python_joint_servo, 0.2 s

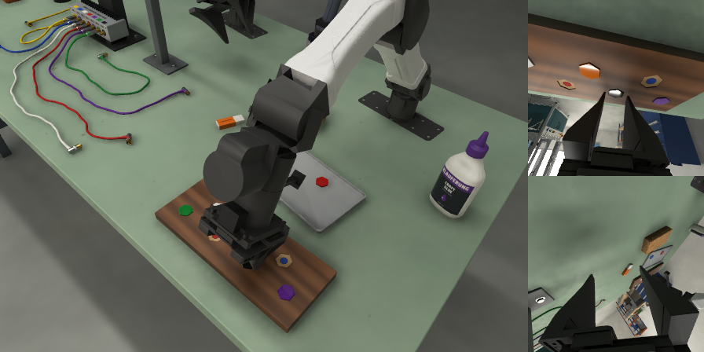R joints 35 -25 137 32 70 23, 229 -89 100, 26 60 -76, -39 78 48, 75. L joints -9 45 65 43 89 -3, 583 385 31, 46 6 -89, -11 99 1, 34. Camera 783 636 545, -46 -52 -72, -75 66 2
right.servo_j([0.619, -0.440, 2.395, 0.554, 1.226, 0.403])
right.gripper.move(0.075)
left.servo_j([-0.163, 0.781, 1.129, 0.755, 1.553, -0.047])
left.gripper.move(0.034)

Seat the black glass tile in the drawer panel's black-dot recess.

left.servo_j([-0.162, 0.769, 1.122, 0.771, 1.555, -0.040])
